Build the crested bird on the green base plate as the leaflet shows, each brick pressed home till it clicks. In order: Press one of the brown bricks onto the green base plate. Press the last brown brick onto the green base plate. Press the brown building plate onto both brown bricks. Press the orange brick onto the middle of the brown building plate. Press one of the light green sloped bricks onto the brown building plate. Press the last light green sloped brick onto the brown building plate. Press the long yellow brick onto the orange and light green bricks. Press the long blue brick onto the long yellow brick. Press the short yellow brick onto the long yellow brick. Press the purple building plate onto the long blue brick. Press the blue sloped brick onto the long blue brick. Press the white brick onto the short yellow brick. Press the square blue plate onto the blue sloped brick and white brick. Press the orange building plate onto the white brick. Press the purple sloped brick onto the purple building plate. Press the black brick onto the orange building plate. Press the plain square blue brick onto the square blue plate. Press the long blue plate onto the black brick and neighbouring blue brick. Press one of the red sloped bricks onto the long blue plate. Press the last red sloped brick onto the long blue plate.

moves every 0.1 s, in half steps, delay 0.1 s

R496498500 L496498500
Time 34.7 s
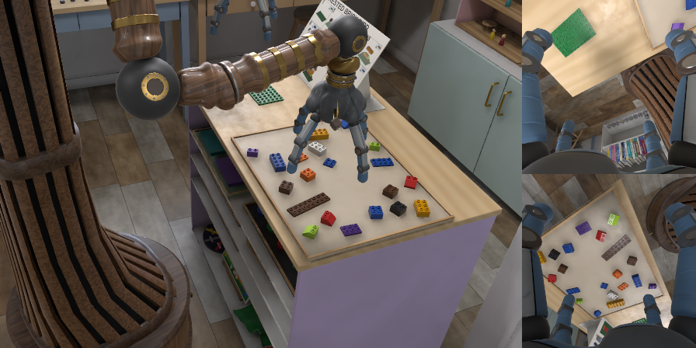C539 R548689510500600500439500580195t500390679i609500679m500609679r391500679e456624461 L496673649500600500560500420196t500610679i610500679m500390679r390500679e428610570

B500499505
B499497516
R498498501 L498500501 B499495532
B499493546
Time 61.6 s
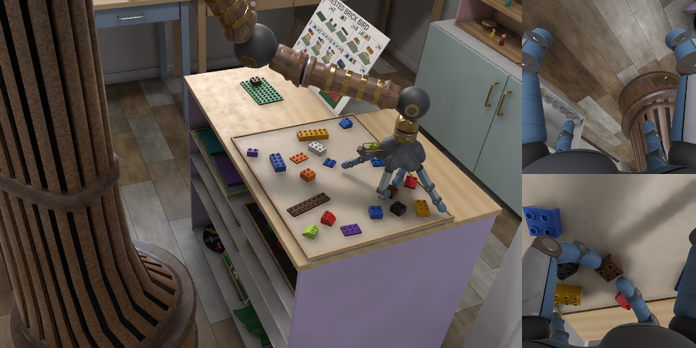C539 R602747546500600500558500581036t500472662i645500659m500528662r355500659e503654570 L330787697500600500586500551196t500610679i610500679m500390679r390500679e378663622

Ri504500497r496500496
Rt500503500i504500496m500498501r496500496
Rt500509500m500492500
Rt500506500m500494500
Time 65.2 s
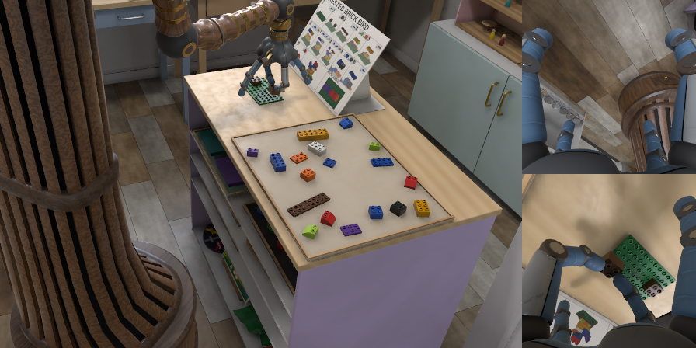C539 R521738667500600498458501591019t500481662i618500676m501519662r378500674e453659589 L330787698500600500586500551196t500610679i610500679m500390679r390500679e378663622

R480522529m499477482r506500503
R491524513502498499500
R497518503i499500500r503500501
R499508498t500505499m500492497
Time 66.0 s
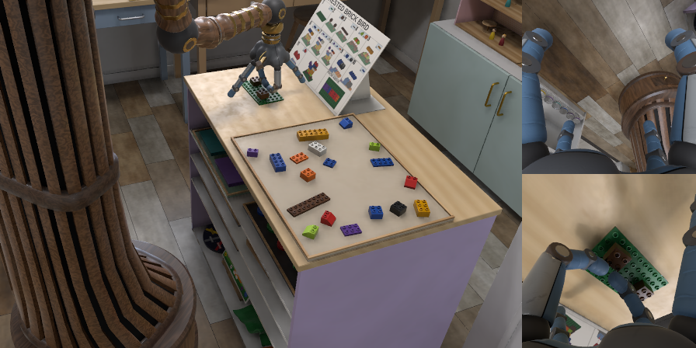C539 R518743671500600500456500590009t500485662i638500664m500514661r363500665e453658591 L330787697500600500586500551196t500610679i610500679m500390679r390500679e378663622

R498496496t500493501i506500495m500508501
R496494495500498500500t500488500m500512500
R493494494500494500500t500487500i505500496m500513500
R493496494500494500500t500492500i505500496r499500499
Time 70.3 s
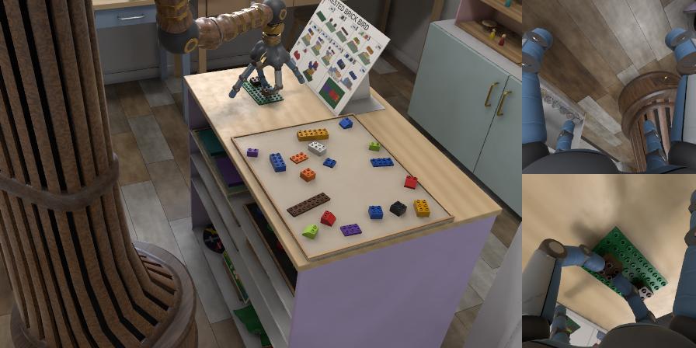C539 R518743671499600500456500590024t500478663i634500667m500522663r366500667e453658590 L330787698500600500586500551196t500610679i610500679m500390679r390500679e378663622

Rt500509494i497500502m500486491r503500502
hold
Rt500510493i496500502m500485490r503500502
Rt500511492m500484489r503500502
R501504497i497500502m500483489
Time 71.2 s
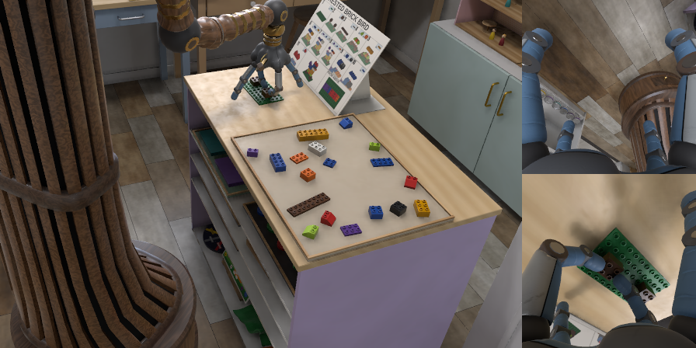C539 R518745671498600499456500590024t500479663i626500672m500523663r373500672e454658591 L330787698500600500586500551196t500610679i610500679m500390679r390500679e378663622

R501506497
R501510497t500514489i497500501m500478484r504500502
R501514497
R501518497t500515489i497500502m500477483
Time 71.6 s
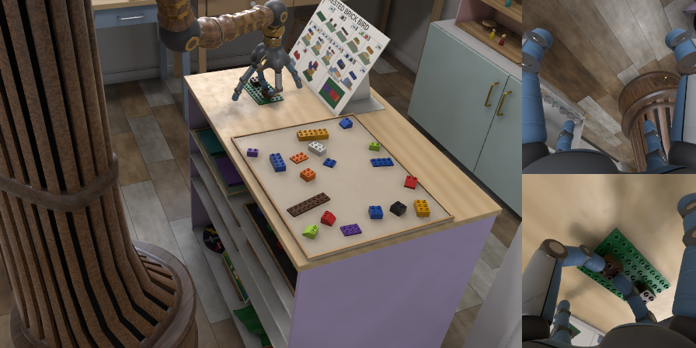C539 R518746671499600500456500590024t500478663i622500674m500523663r377500674e454657591 L330787697500600500586500551196t500610679i610500679m500390679r390500679e378663622

R501520497m500476482r503500501
R501512497
Rt500516488i497500501m500475481r504500502
hold
Rt500517488i497500501r503500501
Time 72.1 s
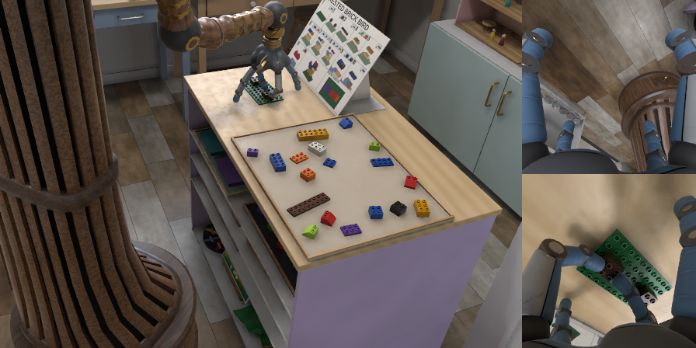C539 R518747671499600500456500590025t500478663i618500676m500523663r381500676e455657592 L330787697500600500586500551196t500610679i610500679m500390679r390500679e378663622

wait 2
R500508496t500509494m500486491
R500502496t500499500i501500500m500499500r499500500
R500500496m500501500
R500498496t500498500m500502500
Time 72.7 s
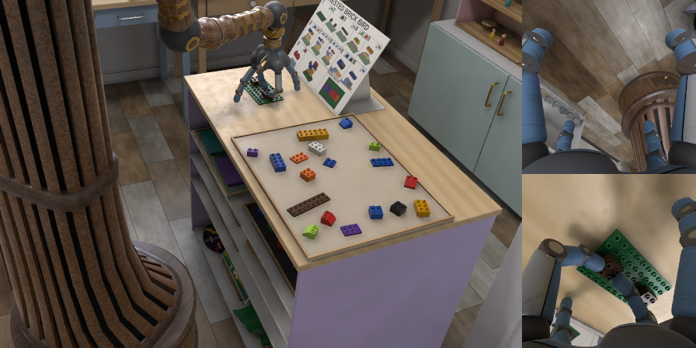C539 R518747671498600500456500590025t500477662i618500676m500522663r383500676e455658591 L330787698500600500586500551196t500610679i610500679m500390679r390500679e378663622

Rt500497500m500503500
Rt500497500i499500500m500504500
Rt500494500i511500494m500507500r488500494
Ri517500490r481500489
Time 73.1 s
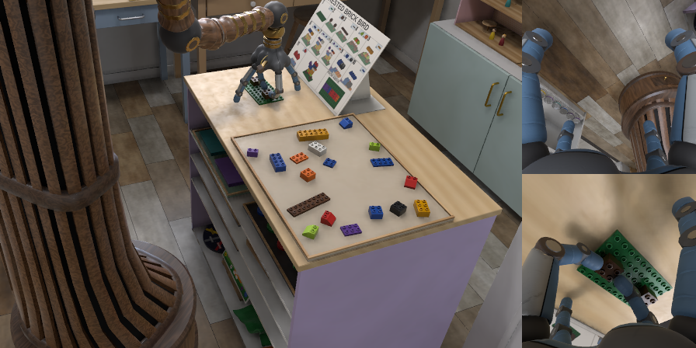C539 R518747671498600499456500590031t500474663i617500676m500526663r383500676e455658591 L330787698500600500586500551196t500610679i610500679m500390679r390500679e378663622

Rt500496500i517500490r481500488
R501494497t500497500i515500490m500503500r484500489
R500484496t500497500i512500491m500503500r489500491e495496509
R501476488i509500493r493500494
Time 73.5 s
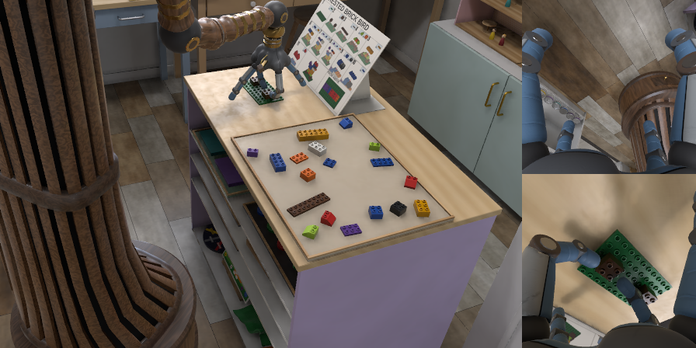C539 R518746671498600499456500590043t500469663i638500664m500531663r359500662e455658591 L330787698500600500586500551196t500610679i610500679m500390679r390500679e378663622

R505470472i506500495r497500497
R509470448t500499500r497500497
R513476423500502500500r497500497
R517482407500504500500r497500497
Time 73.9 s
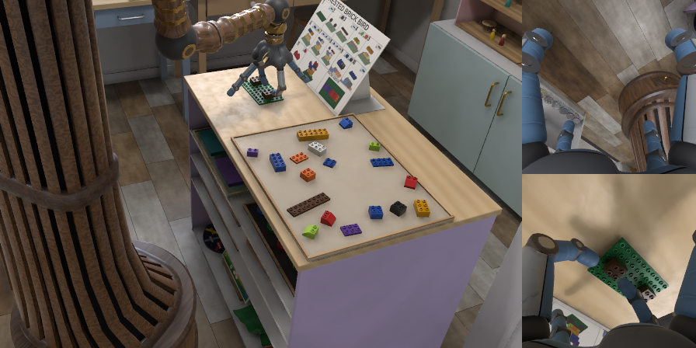C539 R519739663499600500456500590046t500467663i645500658m500533663r359500662e452661586 L330787698500600500586500551196t500610679i610500679m500390679r390500679e378663622

R520488390498504501500r497500497
R522494380498506501500r494500494
R521498378499506503500r493500494
R521498378499506503500
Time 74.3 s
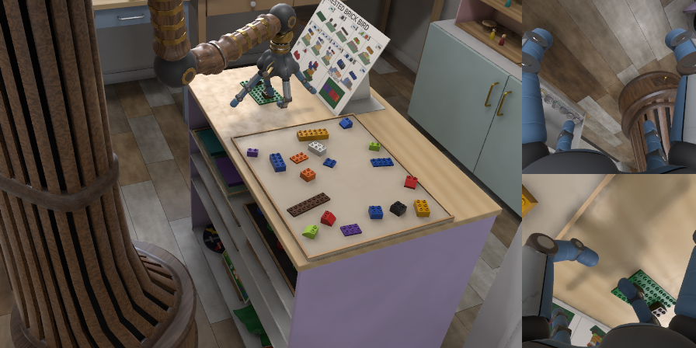C539 R524737639500600500460500592047t500467663i646500658m500533663r361500663e454669565 L330787697500600500586500551196t500610679i610500679m500390679r390500679e378663622

R521498378500508500500r496500497
R522498380500508500500r497500497
R521500378499508503500
R521500378499508503500
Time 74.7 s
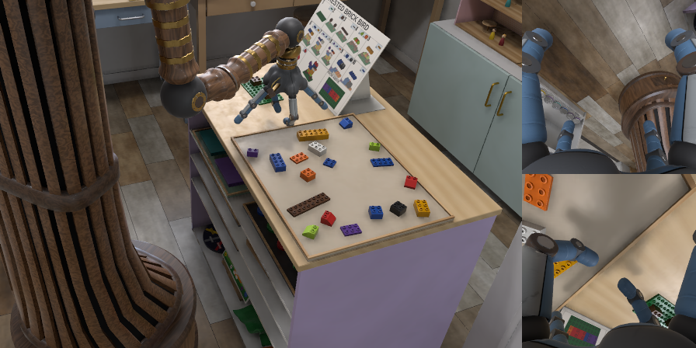C539 R529736613500600500465500594047t500467663i646500658m500533663r355500659e462672536 L330787697500600500586500551196t500610679i610500679m500390679r390500679e378663622

R521498378501508502500
R520498376501508502500
R520498376500508500500
R519498379500508500500e499472406
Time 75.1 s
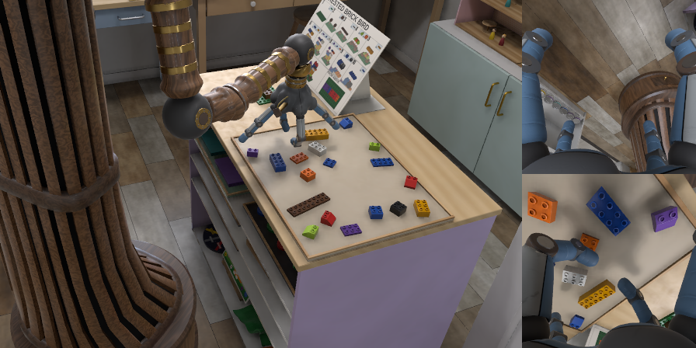C539 R533736587500600500471500596047t500467663i646500658m500533663r354500657e467668509 L330787697500600500586500551196t500610679i610500679m500390679r390500679e378663622

R519498379499508503500e494470415
R520498381499506503500
R520498381500506500500
R519498383500506500500
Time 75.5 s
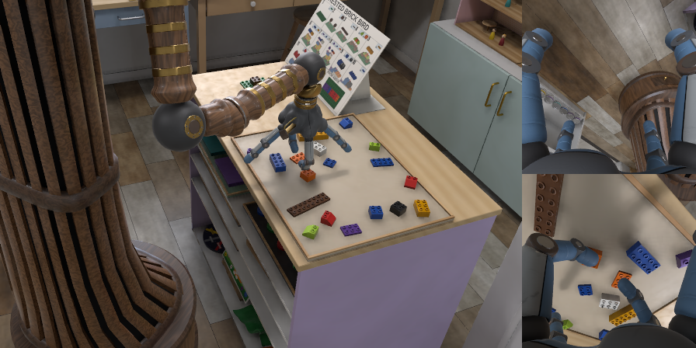C539 R538735560499600500476500597047t500467663i646500658m500533663r354500657e465661489 L330787697500600500586500551196t500610679i610500679m500390679r390500679e378663622

R516500396500504500500
R514502410500504500500
R511506427
R507508444
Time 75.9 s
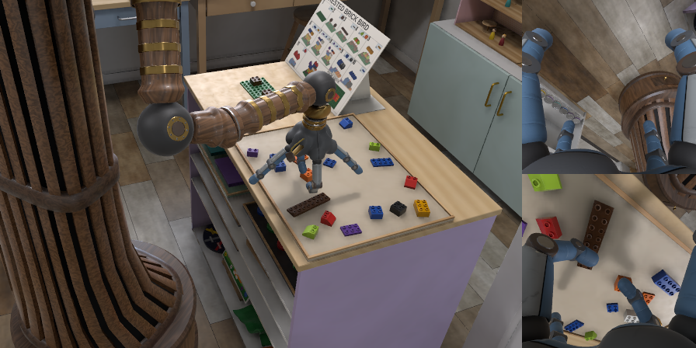C539 R542736538500600500479500598047t500467663i646500658m500533663r354500657e460655476 L330787697500600500586500551196t500610679i610500679m500390679r390500679e378663622

R506510460499502498500
R503510472
R500508487
R500506496
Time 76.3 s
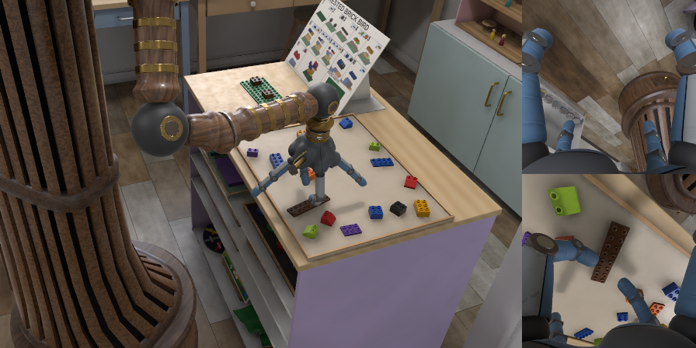C539 R543738530500600500480500598047t500467663i646500658m500533663r354500657e458653472 L330787697500600500586500551196t500610679i610500679m500390679r390500679e378663622

hold
hold
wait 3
R496498500
hold
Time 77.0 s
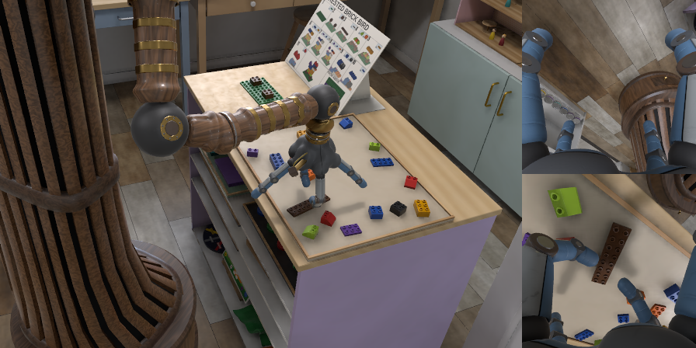C539 R544739530500600500480500598047t500467663i646500658m500533663r354500657e458653472 L330787697500600500586500551196t500610679i610500679m500390679r390500679e378663622

hold
R498516501
R498534501
R498540501
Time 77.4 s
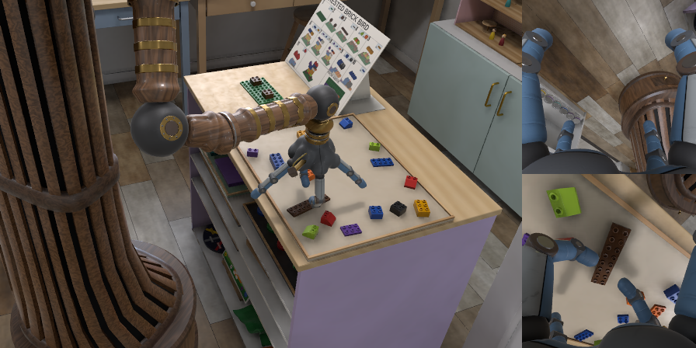C539 R543741530500600500480500598047t500467663i646500658m500533663r354500657e458653473 L330787697500600500586500551196t500610679i610500679m500390679r390500679e378663622

R498538501500500500500t500502500m500498500
R497528499t500502499i499500501m500496498r502500502
R499516498t500501500i500500499m500499500r500500501
R499506498t500502499i499500501m500495498r502500502
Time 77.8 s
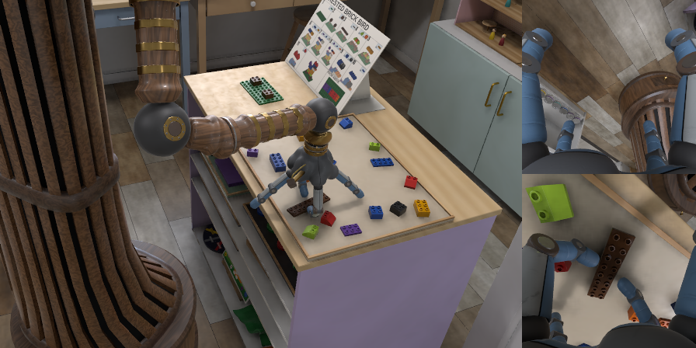C539 R543749531500600500480500598044t500468662i646500658m500532662r354500657e459654475 L330787697500600500586500551196t500610679i610500679m500390679r390500679e378663622

Rt500506496i494500505m500490494r505500504
Rt500499500i501500499m500499500r500500499
Rt500498502m500504503r496500496
Rr497500497
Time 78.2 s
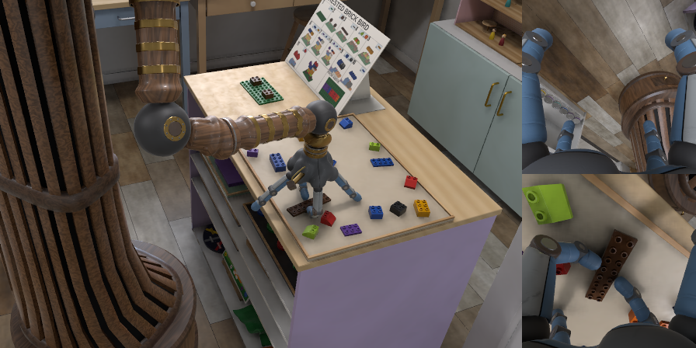C539 R543750531500600500480500598033t500472660i642500661m500525659r360500663e459654475 L330787697500600500586500551196t500610679i610500679m500390679r390500679e378663622

R499498498500504500500t500504501m500497502r494500495
R499496498500512500500t500511500m500490500
R499496498500512500500t500502499m500498499
R499498498500506500500t500507496i496500504m500490494r500500499
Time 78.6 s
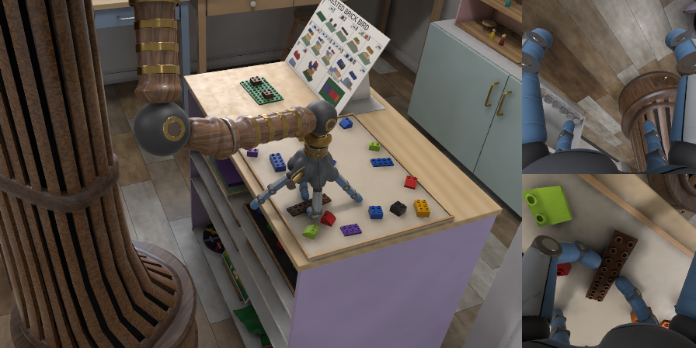C539 R544750530500600500484500599033t500473663i646500657m500526663r357500660e458655476 L330787697500600500586500551196t500610679i610500679m500390679r390500679e378663622

Rt500512492i494500505m500482487r505500504
Rt500517489i492500506m500476483r508500506
Rt500515490i492500506m500478484r508500506
Ri492500506r508500506
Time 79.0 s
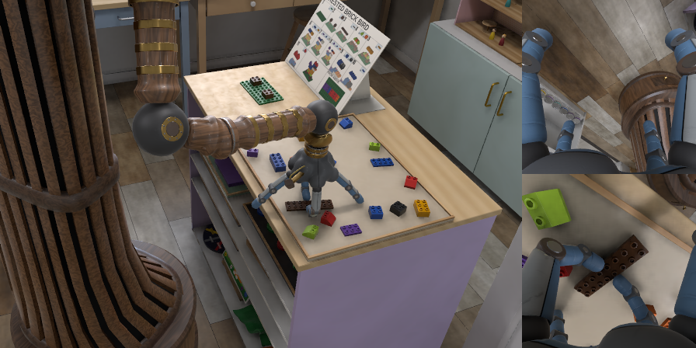C539 R544750530500600500487500599025t500477661i640500662m500522661r359500662e458655477 L330787697500600500586500551196t500610679i610500679m500390679r390500679e378663622

R498498501i492500505m500477483r508500505
R498494501i492500505r508500505
R496486502i492500505r508500505
R495478504i492500505r508500505
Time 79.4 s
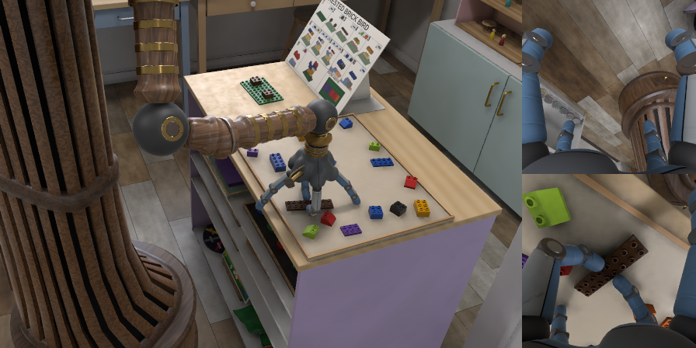C539 R544749531500600500487500599025t500477662i630500669m500522661r368500668e458655476 L330787697500600500586500551196t500610679i610500679m500390679r390500679e378663622

R495470513500502500500i492500505r508500505
R493466532500504500500i491500504r509500505
R487466554500506500500i492500504r509500504
R483470574500510500500
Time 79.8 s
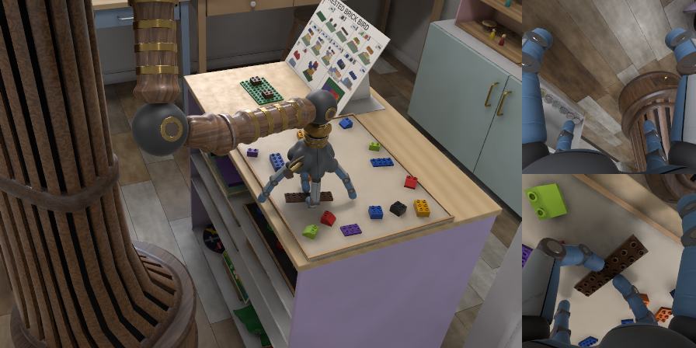C539 R543743534500600500488500599025t500477662i621500675m500522661r378500674e458656477 L330787697500600500586500551196t500610679i610500679m500390679r390500679e378663622

R480476591500516500500
R475482608500520500500
R474488617500524500500
R474492617500528500500
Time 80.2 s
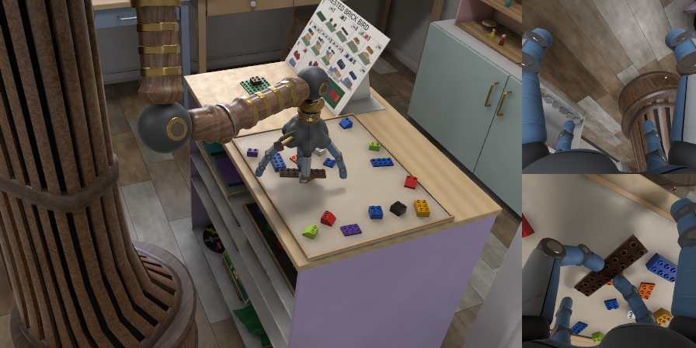C539 R539738554500600500500500600025t500477662i616500677m500522661r384500676e458662488 L330787697500600500586500551196t500610679i610500679m500390679r390500679e378663622

R474494617500528500500
R474494617500530500500
R474494617500532500500
R474494617500532500500
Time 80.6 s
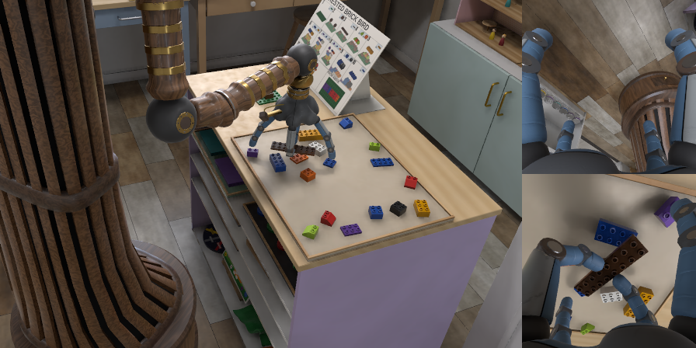C539 R533737581500600500523500597025t500477662i616500677m500522661r384500676e459669508 L330787697500600500586500551196t500610679i610500679m500390679r390500679e378663622

R474494617500532500500
R473494618502532499500
R474494615502534499500
R475494615500536500500
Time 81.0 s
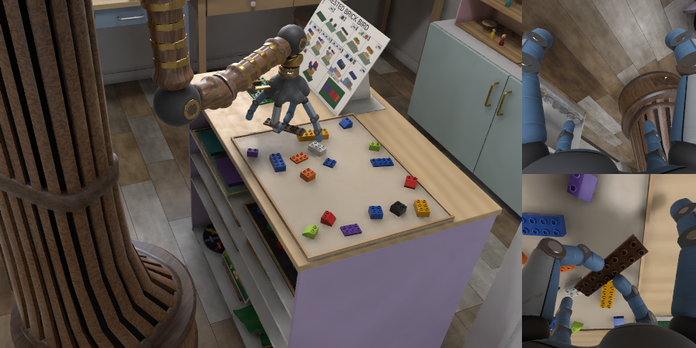C539 R528736607500600500547500588025t500477662i615500677m500522661r384500676e459672529 L330787697500600500586500551196t500610679i610500679m500390679r390500679e378663622

R474494617500534500500
R474492617502532499500
R474492615502530499500
R474494615502530499500
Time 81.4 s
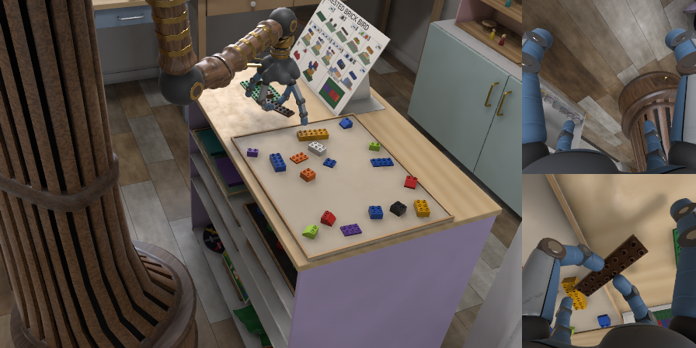C539 R522735634500600499569501573025t500477662i615500677m500522661r384500676e459671551 L330787697500600500586500551196t500610679i610500679m500390679r390500679e378663622

R474494617502528499500e491472610
R476496616502526499500
R476500610502522499500
R481504597502518499500
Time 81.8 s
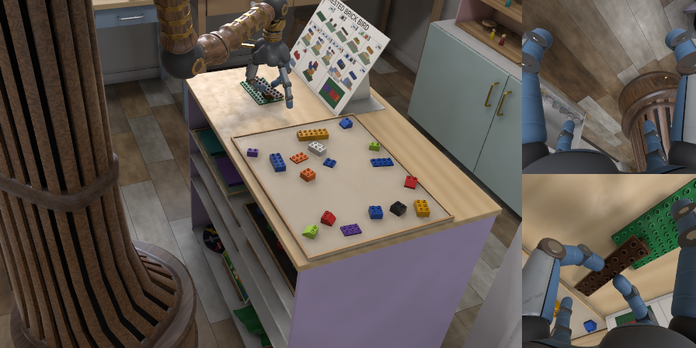C539 R516735663500600499584501554025t500477662i615500677m500521661r384500676e458663580 L330787698500600500586500551196t500610679i610500679m500390679r390500679e378663622

R482508581502514499500
R486516561502510499500
R491520542502506499500
R496522524
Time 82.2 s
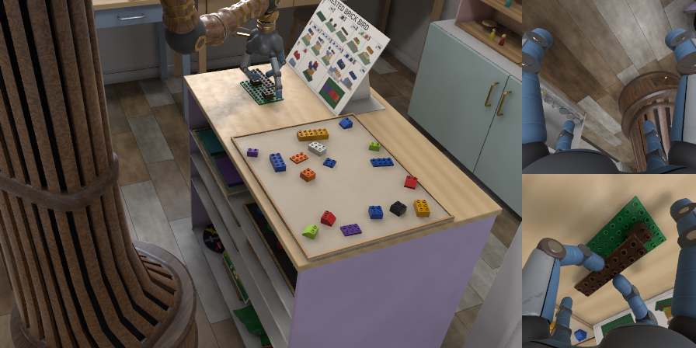C539 R513737679500600499589501545025t500477662i615500677m500521661r384500676e458657591 L330787698500600500586500551196t500610679i610500679m500390679r390500679e378663622

R500520509502502499500
R500514500t500516488m499479484r500500501
R501506497
hold
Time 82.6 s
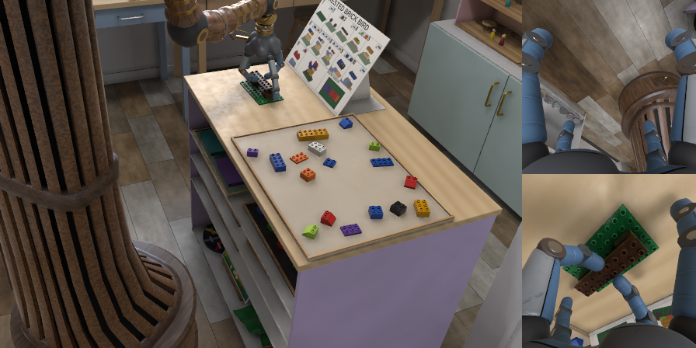C539 R512741683500600499590501544025t500477662i615500677m500522661r384500677e459655595 L330787698500600500586500551196t500610679i610500679m500390679r390500679e378663621

hold
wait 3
R501498497
R503498497
hold
